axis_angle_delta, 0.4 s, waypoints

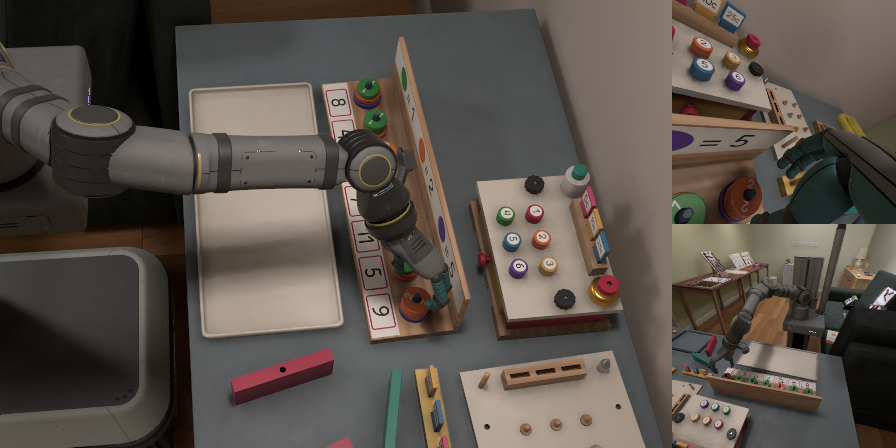R 620 -252 96, 0 0 -100, 65 -76 0, 49, tips 13 9 105, 18 71 106, 3 70 105. Base. Camera 385 -813 1226, 10 50 -86, 99 -10 6

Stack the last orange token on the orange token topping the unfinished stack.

position: -1.4 0.0 7.0; rotation: 0.18 0.90 0.39 0.1; gripper: 8.1; thumb: 0.0 -2.0 -0.2; index: -0.1 1.8 -0.2; middle: 0.0 2.0 0.0
base: 0.0 0.0 0.0
